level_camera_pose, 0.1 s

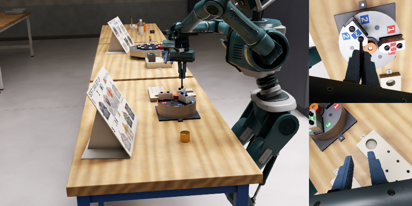R 66 493 2154, -26 77 -58, -91 1 42, 26. L 119 494 1845, 0 100 0, -95 0 32, 6. Base. Camera 692, -1 32 95, 100 2 0
R516623789474577442409501542026 L530623711500600500405500532006 B500500500

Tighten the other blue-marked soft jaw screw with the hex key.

L530627711500600500405500532000
